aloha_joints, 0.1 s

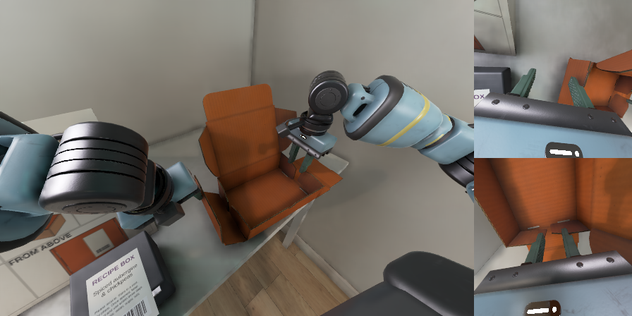R joints 119 59 -69 111 89 -102 -52, 502 -308 76, 6 1 -100, 97 22 6, 33. L joints 140 25 -91 123 79 -80 115, 457 21 94, 38 -18 -91, 20 -94 27, 66. Torso joints 261. Base. Head -19 40. Camera 235 -26 391, 72 -25 -65, -33 -94 0
[2.439, 0.434, -1.593, 2.150, 1.385, -1.398, 2.005, 0.60, 2.070, 1.034, -1.209, 1.935, 1.558, -1.785, -0.912, 0.30, 0.261, 0.000, 0.000, 0.000, -0.334, 0.706]

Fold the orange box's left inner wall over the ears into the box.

[2.384, 0.363, -1.603, 2.106, 1.237, -1.278, 2.104, 0.70, 2.050, 1.030, -1.225, 1.922, 1.550, -1.771, -0.920, 0.34, 0.258, 0.000, 0.000, 0.000, -0.335, 0.705]
